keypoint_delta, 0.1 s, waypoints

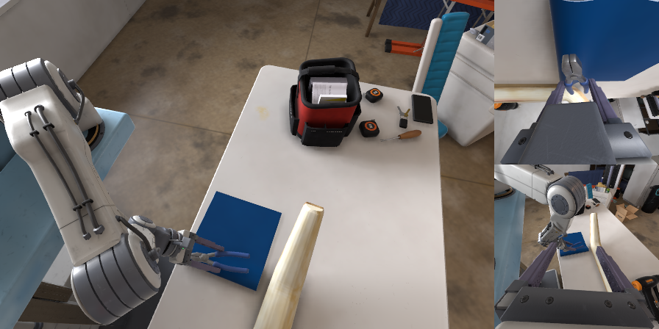R -255 413 -91, 50 47 73, 80 7 -59, 80. L -104 804 179, 70 71 -10, 14 0 99, 48. Camera 865, -2 85 52, 100 2 0

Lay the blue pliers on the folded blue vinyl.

R500500500 L500535499498500493502500511
